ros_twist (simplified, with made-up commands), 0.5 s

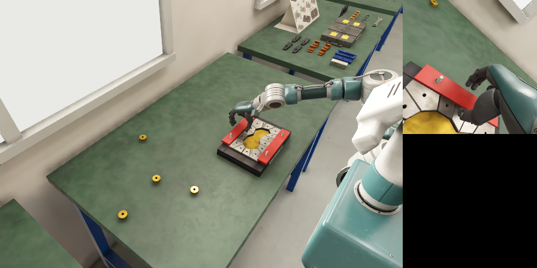R 532 -367 910, 3 -1 -100, 100 2 3, 47, tips 15 16 125, 23 77 126, 7 78 125, -10 41 65, -21 39 59. Base. Camera 131 436 1696, 43 -58 -69, -79 -62 2

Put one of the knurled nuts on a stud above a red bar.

twist: {linear: {x: 0.020, y: 0.125, z: 0.062}, angular: {x: 0.00, y: 0.02, z: 0.12}}
gripper: {position: 0.045}
thumb: {thumb_x: 0.000, thumb_y: 0.000, thumb_z: 0.000}
index: {index_x: 0.000, index_y: 0.000, index_z: 0.000}
middle: {middle_x: 0.000, middle_y: -0.003, middle_z: 0.000}
ring: {ring_x: 0.000, ring_y: 0.000, ring_z: 0.000}
little: {little_x: 0.000, little_y: 0.000, little_z: 0.000}
cmd_vel: {linear: {x: 0.000, y: 0.000}, angular: {z: 0.000}}
